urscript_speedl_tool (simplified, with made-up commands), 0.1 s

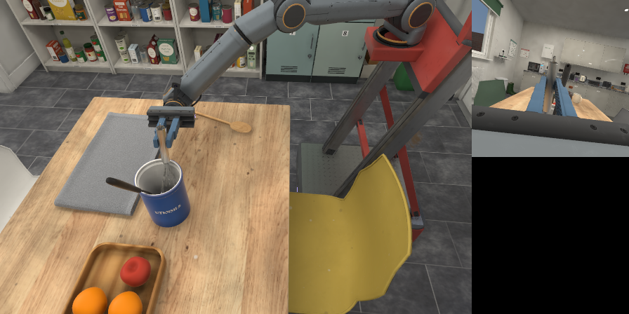R -204 540 542, 3 -26 -97, -100 -7 -1, 19. Camera 779, -3 74 67, 100 4 0

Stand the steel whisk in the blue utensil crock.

speedl(in_tool([0.000, 0.000, 0.000, 0.00, 0.00, 0.00]), a=5)
rq_move(163)
